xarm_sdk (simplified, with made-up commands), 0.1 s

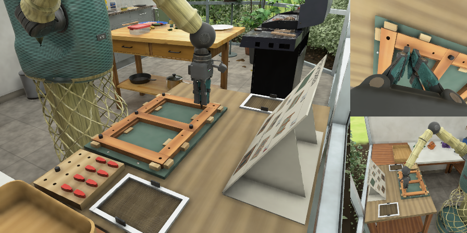R 792 -130 81, -1 -1 -100, -2 -100 1, 7. Base. Camera 1162 -937 493, -46 75 -48, 87 49 -5
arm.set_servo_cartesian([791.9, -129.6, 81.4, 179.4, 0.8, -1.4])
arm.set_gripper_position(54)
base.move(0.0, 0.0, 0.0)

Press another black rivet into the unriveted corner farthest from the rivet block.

arm.set_servo_cartesian([809.9, -83.4, 79.3, 179.7, 0.5, -1.9])
arm.set_gripper_position(3)
